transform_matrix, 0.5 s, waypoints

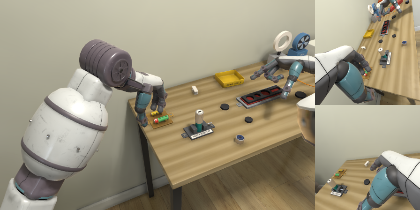R 606 -379 144, 1 79 -61, 100 -1 0, 85, tips 21 -14 152, 22 129 153, 8 54 93. L 637 91 195, 0 1 -100, -54 84 0, 53, tips 22 -21 153, 34 -95 154, 9 -95 154. Base. Camera 152 292 643, 71 -33 -62, -46 -88 -6
right matrix: 0.007 1.000 0.013 0.606 0.610 -0.015 0.792 -0.379 0.793 0.003 -0.610 0.144; gripper: 0.085; thumb: 0.021 -0.014 0.152; index: 0.022 0.129 0.153; middle: 0.008 0.054 0.093
left matrix: -0.842 -0.539 0.003 0.637 -0.539 0.842 0.006 0.091 -0.006 0.004 -1.000 0.195; gripper: 0.053; thumb: 0.022 -0.021 0.153; index: 0.034 -0.095 0.154; middle: 0.009 -0.095 0.154
base: 0.000 0.000 0.000

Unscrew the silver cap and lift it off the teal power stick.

right matrix: 0.007 1.000 0.014 0.602 0.571 -0.015 0.821 -0.381 0.821 0.002 -0.571 0.142; index: 0.021 0.129 0.153
left matrix: -0.985 -0.174 0.008 0.645 -0.174 0.985 -0.002 0.002 -0.007 -0.003 -1.000 0.180; gripper: 0.056; thumb: 0.021 -0.019 0.153; index: 0.034 -0.096 0.155; middle: 0.009 -0.096 0.154
